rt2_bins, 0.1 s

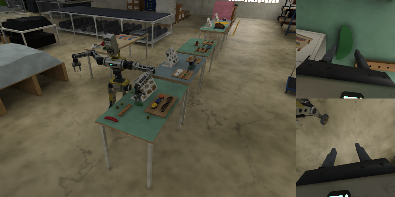R 130 -561 224, 1 0 -100, 76 -65 1, 60. L 321 426 46, 0 0 -100, 97 -23 0, 59. Base. Camera 2057 1152 1313, -79 -27 -54, -33 94 1

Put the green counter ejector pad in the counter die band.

0 128 128 128 128 128 128 117 128 128 124 128 128 128 119 128 128 128
